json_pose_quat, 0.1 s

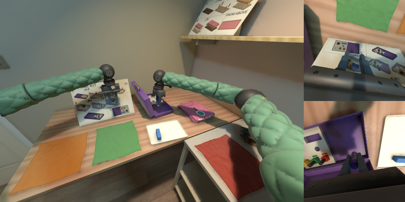R 795 -163 105, -1 0 -100, -96 -28 1, 19. L 796 164 152, 0 0 -100, -18 98 0, 32. Base. Camera 153 -13 542, 83 -13 -54, -15 -99 0
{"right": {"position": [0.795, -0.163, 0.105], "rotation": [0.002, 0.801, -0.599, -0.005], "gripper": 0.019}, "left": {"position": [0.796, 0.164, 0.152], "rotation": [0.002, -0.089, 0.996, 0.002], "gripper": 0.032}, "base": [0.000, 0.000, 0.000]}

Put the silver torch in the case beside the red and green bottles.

{"right": {"position": [0.848, -0.159, 0.108], "rotation": [0.000, 0.801, -0.599, -0.002], "gripper": 0.000}, "left": {"position": [0.796, 0.164, 0.151]}}
